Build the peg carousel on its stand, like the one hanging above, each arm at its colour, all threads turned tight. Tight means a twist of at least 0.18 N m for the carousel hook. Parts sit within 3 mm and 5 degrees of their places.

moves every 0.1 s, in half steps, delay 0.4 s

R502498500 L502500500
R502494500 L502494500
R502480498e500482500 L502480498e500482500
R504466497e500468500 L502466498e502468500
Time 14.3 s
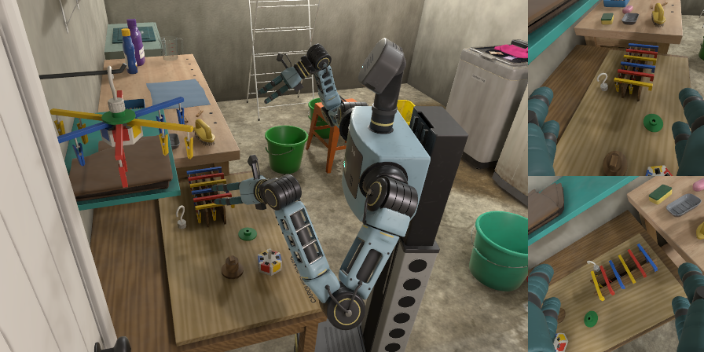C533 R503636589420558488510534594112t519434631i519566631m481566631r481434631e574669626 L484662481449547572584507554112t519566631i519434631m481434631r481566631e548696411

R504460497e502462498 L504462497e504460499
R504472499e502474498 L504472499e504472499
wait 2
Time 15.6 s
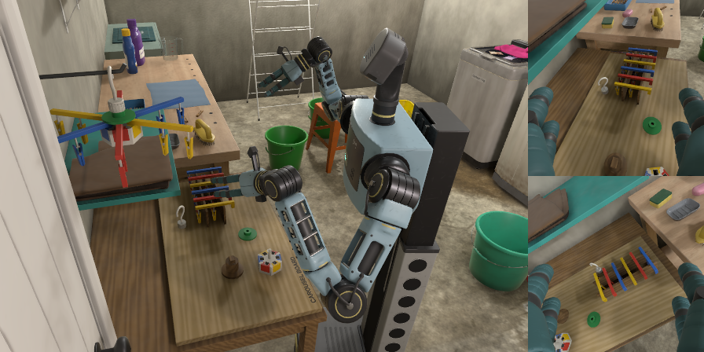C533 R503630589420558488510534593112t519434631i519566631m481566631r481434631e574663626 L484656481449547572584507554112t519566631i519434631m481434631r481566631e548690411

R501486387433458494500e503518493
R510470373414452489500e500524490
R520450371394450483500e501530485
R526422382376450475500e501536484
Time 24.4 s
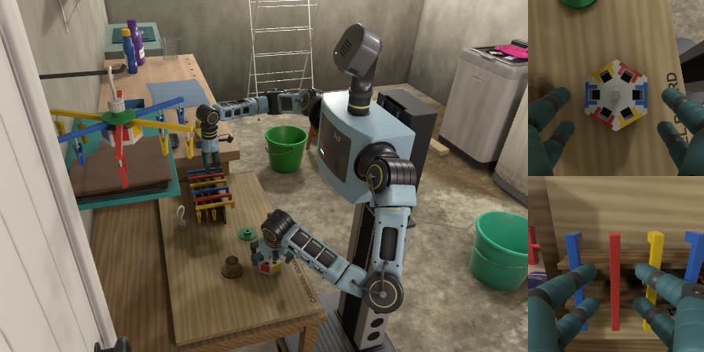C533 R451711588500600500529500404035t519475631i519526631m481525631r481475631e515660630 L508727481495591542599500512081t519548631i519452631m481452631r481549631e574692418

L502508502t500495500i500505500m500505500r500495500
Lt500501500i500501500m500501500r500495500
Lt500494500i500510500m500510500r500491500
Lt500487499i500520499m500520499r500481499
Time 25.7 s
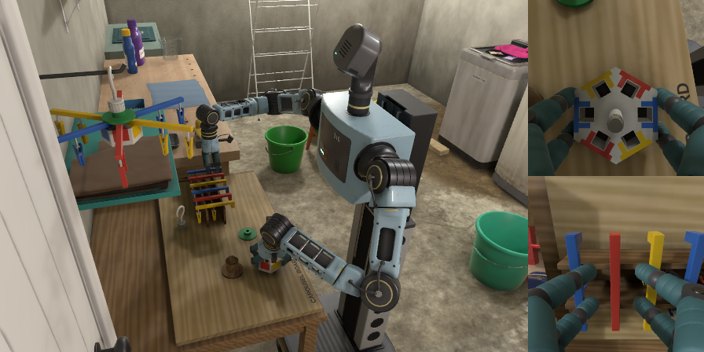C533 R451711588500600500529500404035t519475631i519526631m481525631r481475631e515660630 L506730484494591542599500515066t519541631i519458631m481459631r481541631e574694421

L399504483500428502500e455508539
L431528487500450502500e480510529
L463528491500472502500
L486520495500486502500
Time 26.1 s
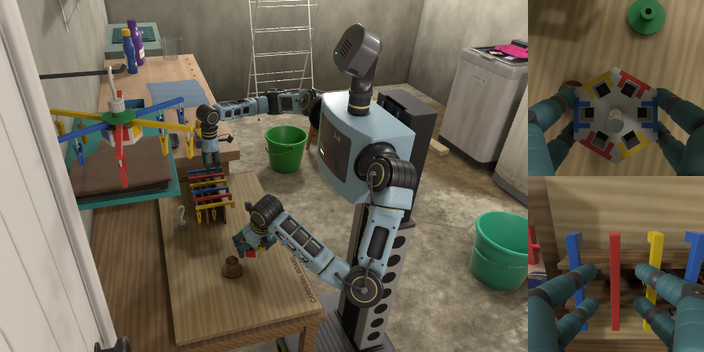C533 R451711588500600500529500404035t519475631i519526631m481525631r481475631e515660630 L490715481480591537587499549066t519541631i519458631m481459631r481541631e564694424

hold
hold
hold
hold
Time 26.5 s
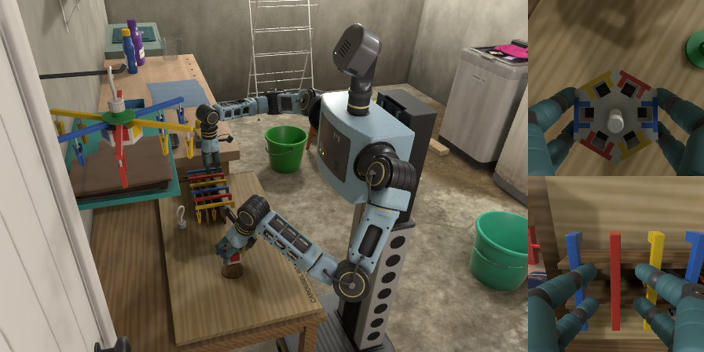C533 R451711588500600500529500404035t519475631i519526631m481525631r481475631e515660630 L478718479471591530570499571066t519541631i519458631m481459631r481541631e558695430

L502502498500502502500
L502504498500504502500
L502506498
L502506498
L502506500
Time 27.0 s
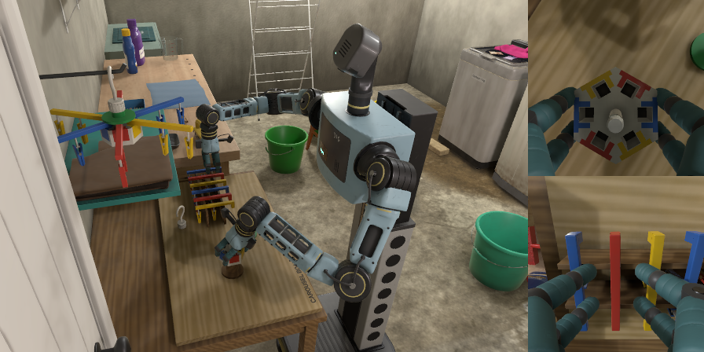C533 R451711588500600500529500404035t519475631i519526631m481525631r481475631e515660630 L478719479470591529569500573066t519541631i519458631m481459631r481541631e559696430

L502506500
L502508500
L502510498
L502512498
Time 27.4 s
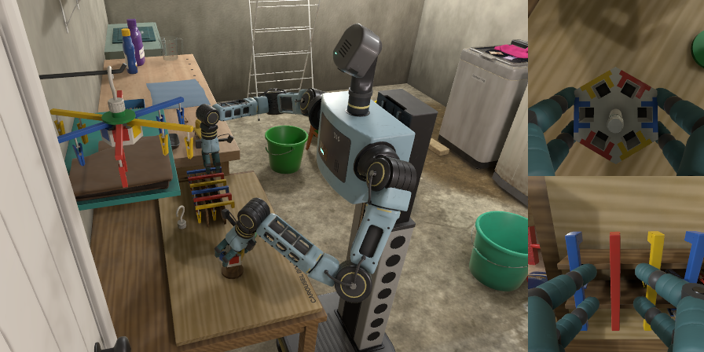C533 R451711588500600500529500404035t519475631i519526631m481525631r481475631e515660630 L478720479470591529570500571066t519541631i519458631m481459631r481541631e559696430

L502512498
hold
hold
L502502498
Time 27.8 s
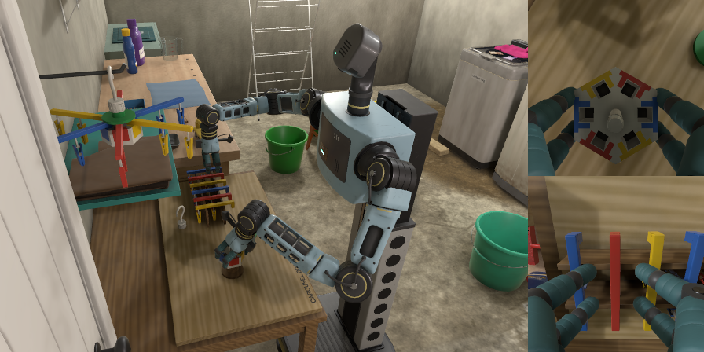C533 R451711588500600500529500404035t519475631i519526631m481525631r481475631e515660630 L478722479470591529570500571066t519541631i519458631m481459631r481541631e560696430

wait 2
L502500498t500487499i500521498m500520498r500480498
Lt500496500i500507500m500507500r500493500
L504498498t500501500i500499500m500499500r500501500
L504496496t500503500i500497500m500497500r500503500
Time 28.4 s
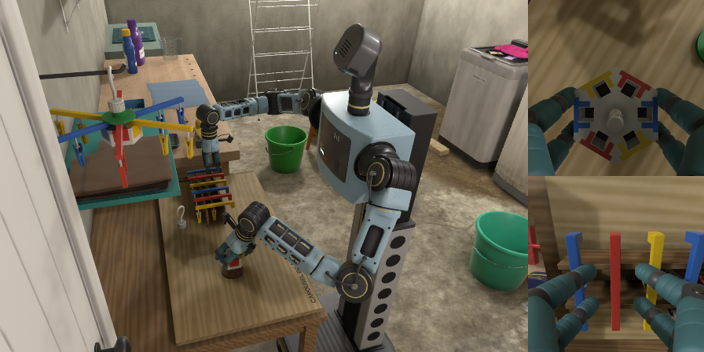C533 R451711588500600500529500404035t519475631i519526631m481525631r481475631e515660630 L478723479469591529570500571068t519542631i519458631m481458631r481542631e560696430

L506486494t500505500i500495500m500495500r500505500
L511474493t500511500i500489500m500489500r500511500
L521448490t500509500i500492500m500492500r500509500e499494492
L533426492500498500500t500505500r500505500e497494492
L543414513500496500500i500499500e485488489
L549418544500492500500e467476480
L548444588500488500500e450474492
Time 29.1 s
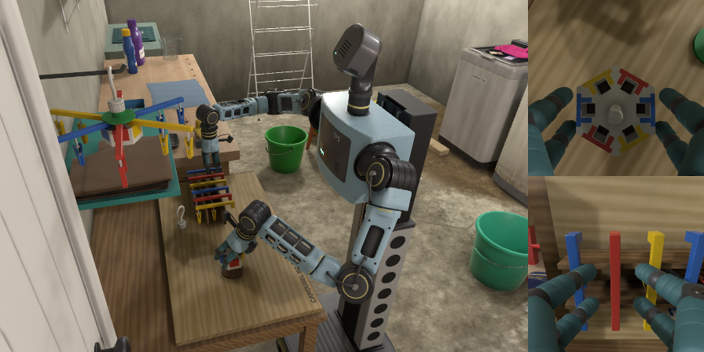C533 R451711588500600500529500404035t519475631i519526631m481525631r481475631e515660630 L479720478469591529570500571084t519550631i519450631m481451631r481550631e560696429

L545476624502486498500e433472507
L533520651502484498500e429484537
L522556662502484498500e429494561
L509580653502486498500e440502574
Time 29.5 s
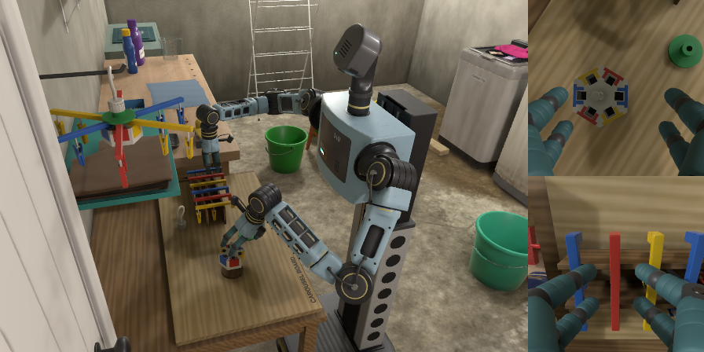C533 R451711588500600500529500404035t519475631i519526631m481525631r481475631e515660630 L487706484468590528567501574089t519553631i519448631m481448631r481552631e556692426

L500588632502490500500e451500573
L497574594502494500500e468500554
R504498498 L496554558502496502500e478494530
Le487494513
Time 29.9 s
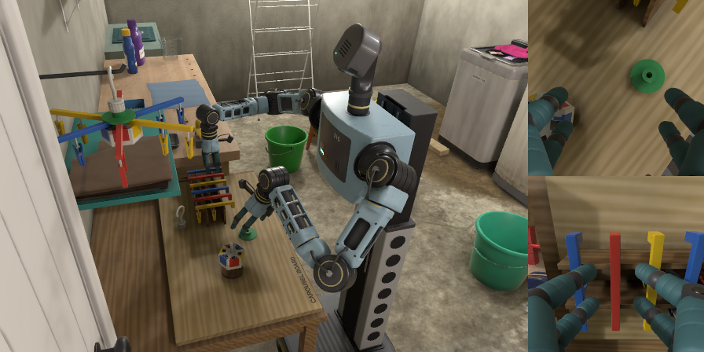C533 R451711588500600500529500404035t519475631i519526631m481525631r481475631e515660630 L490712509467591525559500580089t519553631i519448631m481448631r481552631e545691434

L499512510
hold
hold
hold
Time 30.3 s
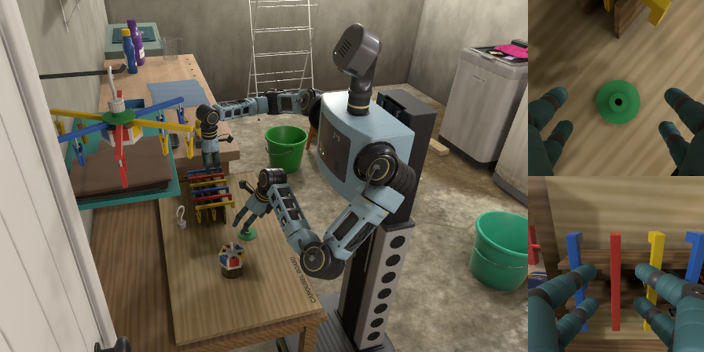C533 R451711588500600500529500404035t519475631i519526631m481525631r481475631e515660630 L489723522465591524557500582089t519553631i519448631m481448631r481552631e540690441

hold
L502500498t500488500i500511500m500511500r500489500
L502502498r500488500
Lt500488500i500511500m500511500r500489500
L500504500t500488500i500511500m500511500r500489500
Lt500488500i500511500m500511500r500489500
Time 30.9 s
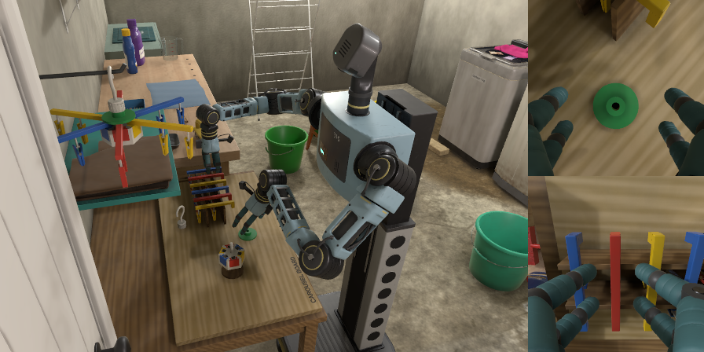C533 R451711588500600500529500404035t519475631i519526631m481525631r481475631e515660630 L489723522465591524557500582089t519553631i519448631m481448631r481552631e540690441

L500504500t500488500i500511500m500512500r500488500
Lt500495500i500512500m500512500r500488500
L502502500t500495500i500505500m500505500r500495500
L502502500i500505500m500505500r500495500
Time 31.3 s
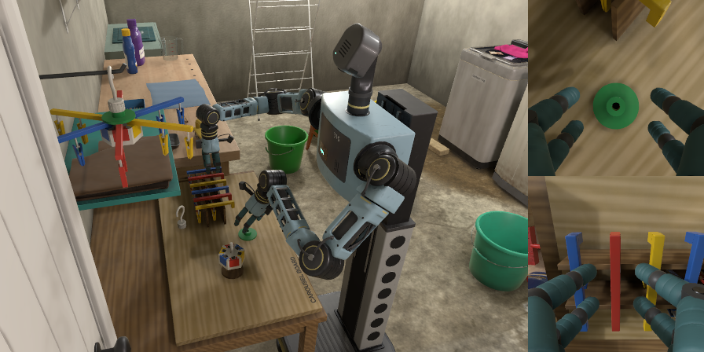C533 R451711588500600500529500404035t519475631i519526631m481525631r481475631e515660630 L489724522465591524557500582061t519538631i519460631m481460631r481540631e540690441

L500504500t500493499i500508498m500508498r500492498
Lt500499499i500502499m500502499r500498499
L500504500t500501500i500501500
L500508502r500502501
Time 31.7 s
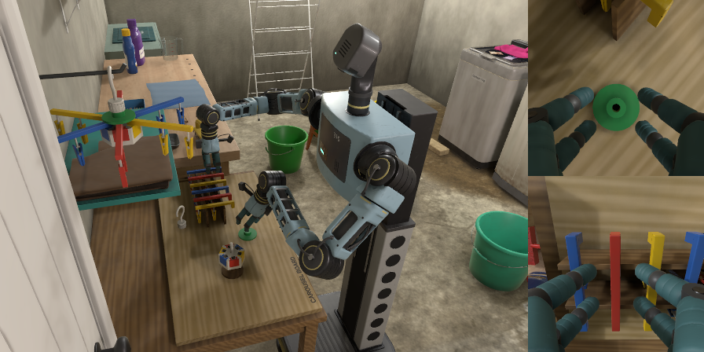C533 R451711588500600500529500404035t519475631i519526631m481525631r481475631e515660630 L489724523465591524557500582039t519527631i519472632m481473632r481527632e540690441

L496516504
L492528505500500498500
L485538509
L487538509
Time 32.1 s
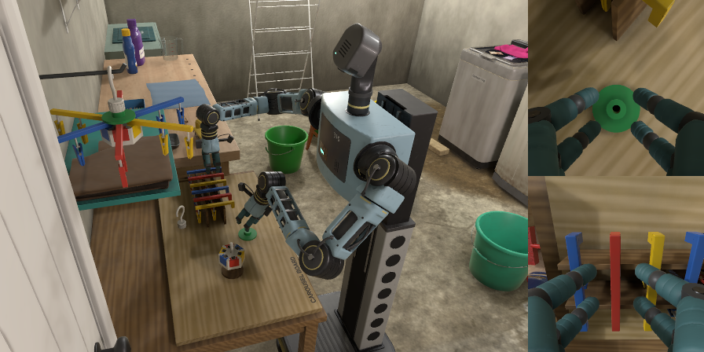C533 R451711588500600500529500404035t519475631i519526631m481525631r481475631e515660630 L488725523465591524557500582032t519524631i519476631m481476631r481524630e540690442

L489530507
hold
L500506500500500502500
hold
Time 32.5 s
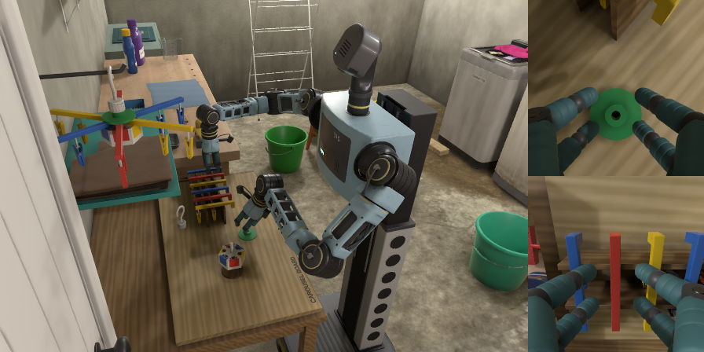C533 R451711588500600500529500404035t519475631i519526631m481525631r481475631e515660630 L487729524466591524557499582033t519525631i519476631m481475631r481525631e540691443

hold
hold
Lm500505501r500493500
hold
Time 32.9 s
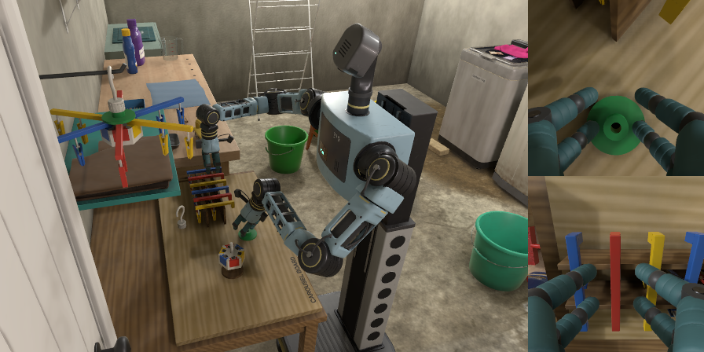C533 R451711588500600500529500404035t519475631i519526631m481525631r481475631e515660630 L485733525466591524557499582033t519525631i519476631m481475631r481525631e540691444

Lm500505501r500493500
Lm500507500r500493500
Lm500507500r500493500
Lm500507500r500492499
Lm500508499r500491498
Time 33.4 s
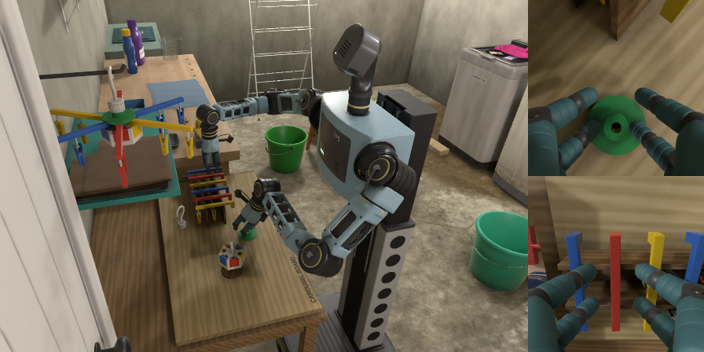C533 R451711588500600500529500404035t519475631i519526631m481525631r481475631e515660630 L485733525466591524557500582033t519525631i519476631m481478631r481520631e540691444

hold
Lr500492498
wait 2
R502506498t500505500i500495500m500495500r500505500
R500516498
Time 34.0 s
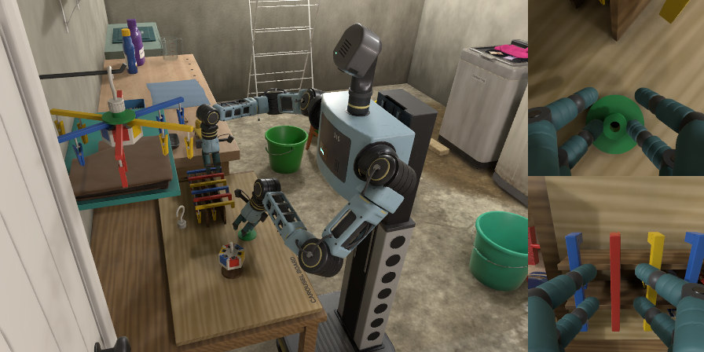C533 R451711588500600500529500404035t519475631i519526631m481525631r481475631e515660630 L485733525466591524557500582033t519525631i519476631m481480633r481518633e540691444

R500532498502502502500t500505500i500494500m500494500r500506500
R500542500t500505500i500494500m500494500r500505500
R502540500t500505500i500495500m500494500r500505500
R502530500500500500500t500505500i500494500m500494500r500505500
R502518498t500505500i500494500m500494500r500505500
Rt500505500i500494500m500494500r500505500
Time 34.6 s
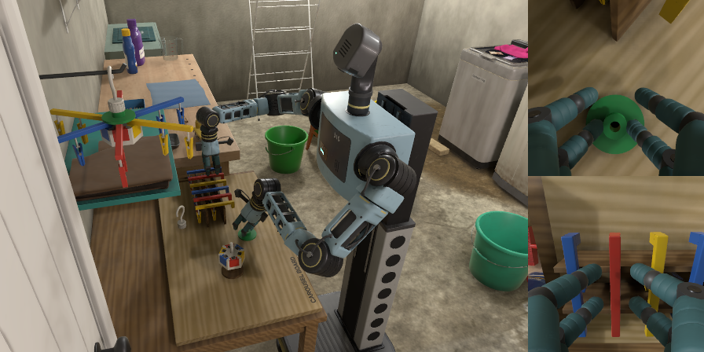C533 R450714588500600500528500404024t519480631i519520631m481520631r481480631e515661629 L485733525466591524557500582033t519525631i519476631m481480633r481518633e540691444

Rt500505500i500494500m500494500r500505500
Rt500501499i500498499m500498499r500502499
Rt500508496i500487494m500487494r500513494
Rt500515492i500476487m500476487r500524487
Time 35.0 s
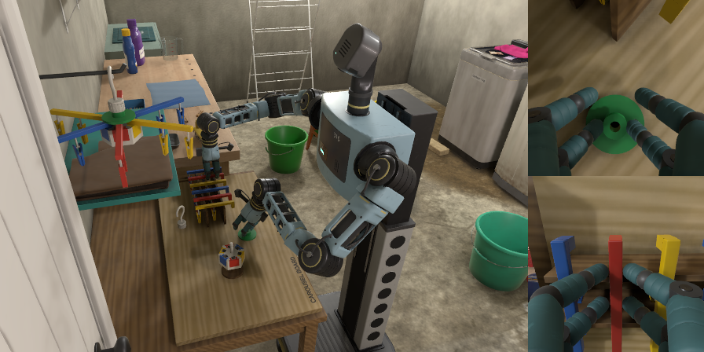C533 R450719588500600500528500404011t519486631i519514631m481513631r481486631e515663629 L485733525466591524557500582033t519525631i519476631m481480633r481518633e540691444

R502492500t500520489i500470481m500470481r500531481 L500494498
R502480498r500529483 L498482494
R502458498t500518491 L492456477
R504432496 L484426451
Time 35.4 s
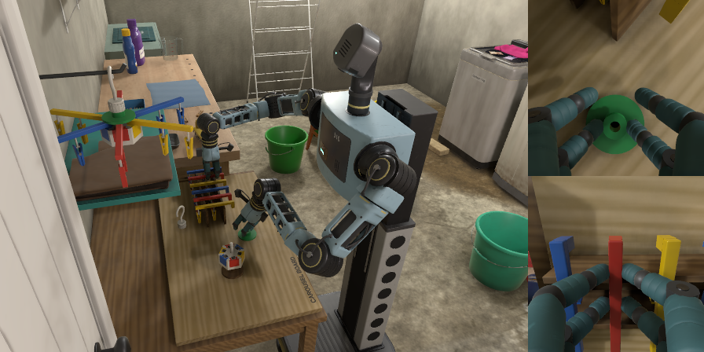C533 R450720588500600500528500404007t519489630i519511631m481511631r481488631e515663629 L485733525466591524557500582033t519525631i519476631m481480633r481518633e540691444

R507406482500508500500 L470398416e488468447
R511386459500518500500 L457380382
R519386427500534500500e458490477 L448372358
R528396394500552500500e443492464 L443372345
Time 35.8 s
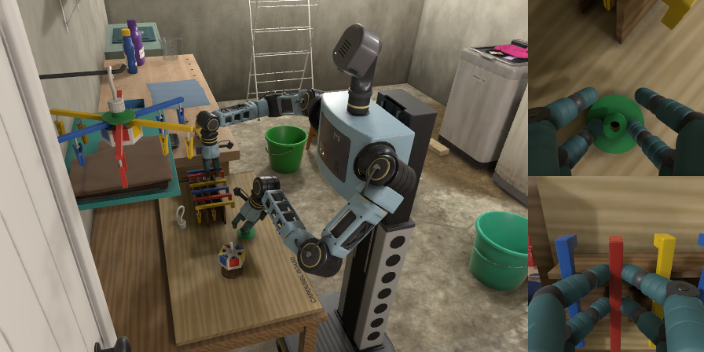C533 R450716588500600500528500404006t519489630i519511631m481510631r481489630e515662629 L484729523466591524557500582033t519525631i519476631m481480633r481518633e539690443

R534422368500564500500e429486451 L442386341
R537448352500572500500e422486438 L440408341
R539472346500574500500e421484430 L440438339
R542486343500576500500e421476424 L442470339
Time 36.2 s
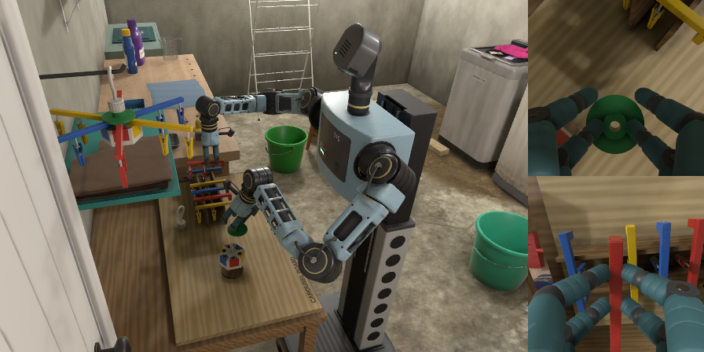C533 R452698580500600500516500401006t519489630i519511631m481510631r481489630e512659628 L477710504466591524557500582033t519525631i519476631m481480633r481518633e538684432

R542494343498576500500e422470412 L442502339
R542496343498576500500e427466404 L442536341
R542502343498576500500e434474393 L442570341
R542510343498576500500e441474381 L441600343498498500500
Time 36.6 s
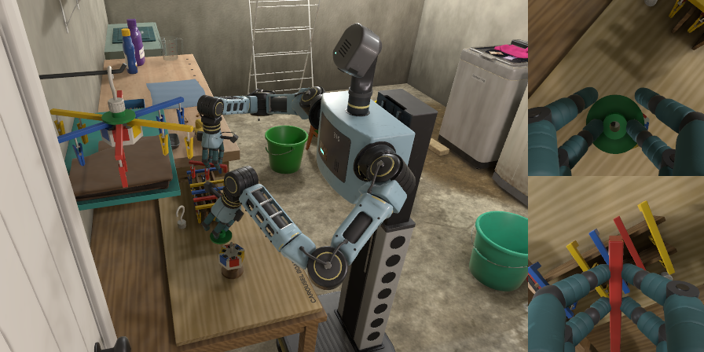C533 R459690553500600501470501405006t519489630i519511631m481510631r481489630e496656616 L465695474466591524557499582033t519525631i519476631m481480633r481518633e540673416

R542530345498576500500e453494372 L447618354
R542554345498576500500e470518369 L455620372
R539580356498570502500e485536373 L469606405
R535594376498562502500 L482578443
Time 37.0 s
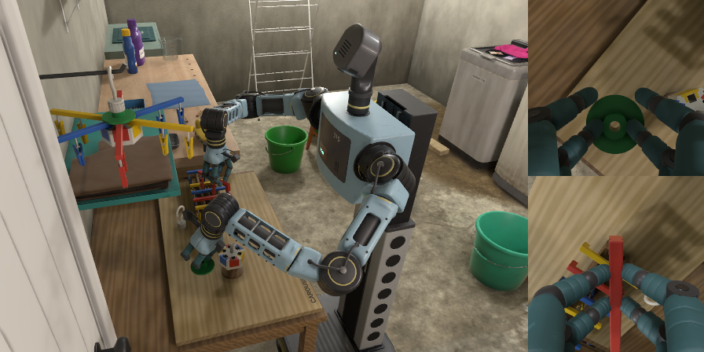C533 R464690530500600501436501423006t519489630i519511631m481510631r481489630e487652603 L456702450466591525557499582033t519525631i519476631m481480633r481518633e544671412

R527590408498546502500 L492550473
R518572441498530502500
R510546471
R507524488
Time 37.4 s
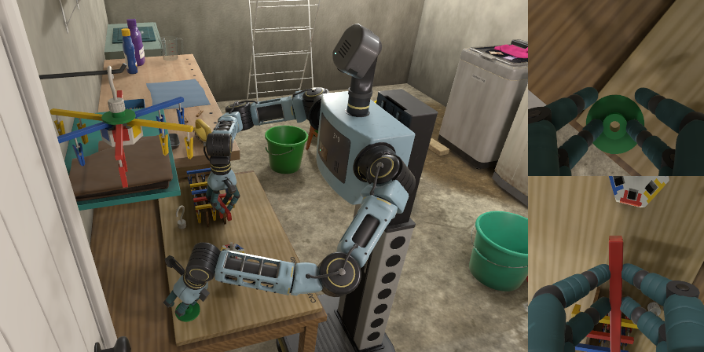C533 R471701503501600502408501460006t519489630i519511631m481510631r481489630e481655577 L448723429466591525557498582033t519525631i519476631m481480633r481518633e544673413

hold
L502498502
hold
hold
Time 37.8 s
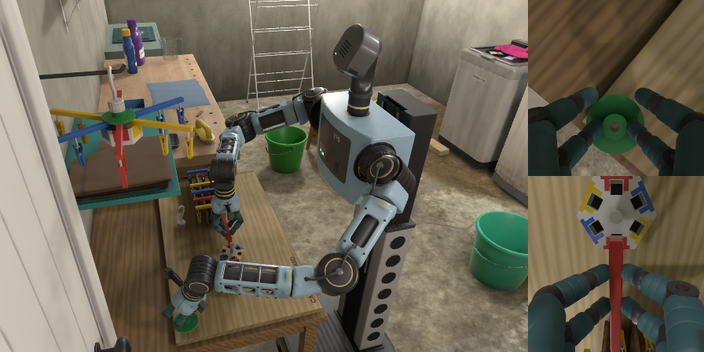C533 R473710495501600502404501472006t519489630i519511631m481510631r481489630e482659570 L448726427466591524556499583033t519525631i519476631m481480633r481518633e543673414

hold
hold
R500500504 L502498504
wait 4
R502498504
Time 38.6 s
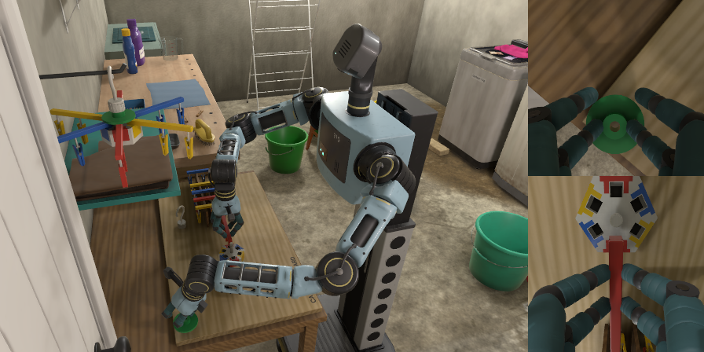C533 R473711495500600501404500472006t519489630i519511631m481510631r481489630e482660570 L448726428466591524556500583033t519525631i519476631m481480633r481518633e543673414

R502500506498500504500
hold
R502504506
R502504504
R502506502
hold
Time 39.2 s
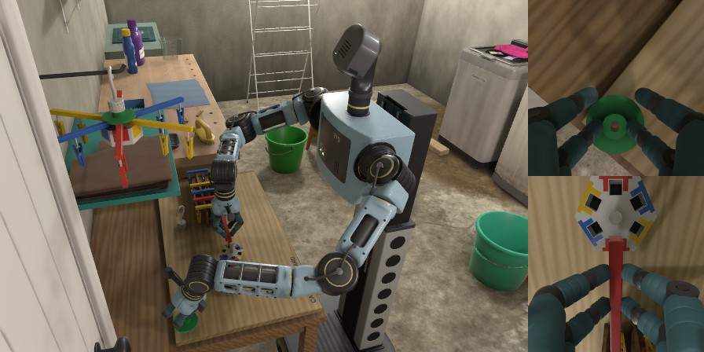C533 R473711495500600501404500472006t519489630i519511631m481510631r481489630e482660571 L447726428466591524556500583033t519525631i519476631m481480633r481518633e543673414

R502506502
R502506502
R502510502
R502512502t500517492m500470481
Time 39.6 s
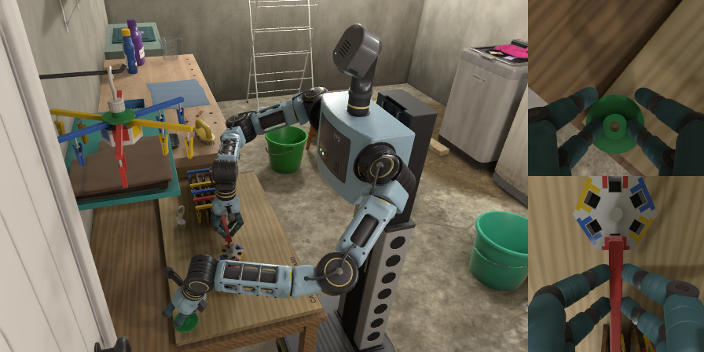C533 R473712496499600500404499472006t519489630i519511631m481510631r481489630e482661572 L447726428466591524556500583033t519525631i519476631m481480633r481518633e543673414

R502512502
R502512502
R502512502
R502512502
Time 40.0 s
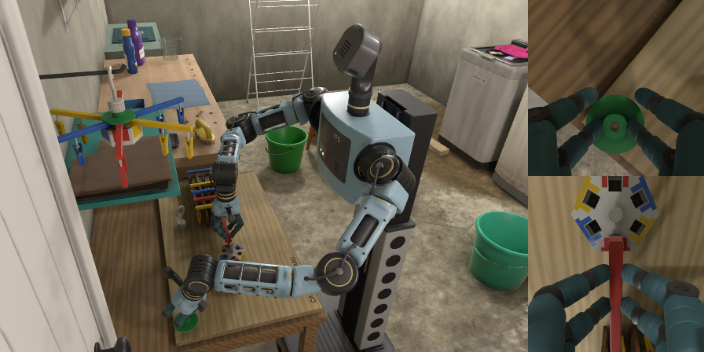C533 R473713496499600500404499472006t519489630i519511631m481510631r481489630e483661572 L447726428466591524556500583033t519525631i519476631m481480633r481518633e543673414

R502512502
R502510502
hold
hold
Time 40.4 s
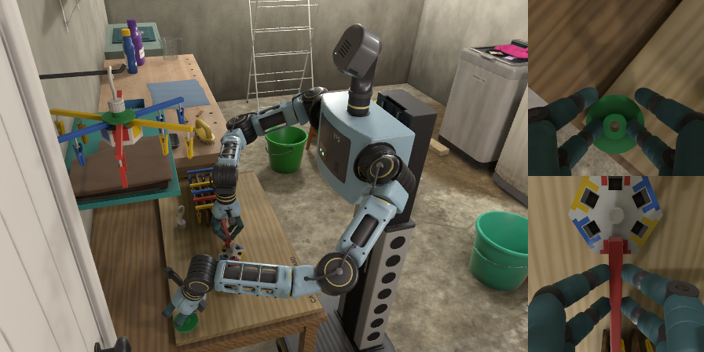C533 R473716496499600500404499472006t519489630i519511630m481510631r481489630e483662572 L447726428466591524556500583033t519525631i519476631m481480633r481518633e543673414

hold
hold
Rt500509496i500484492m500484492r500516492
R502496502t500499500i500499500m500501500r500501500
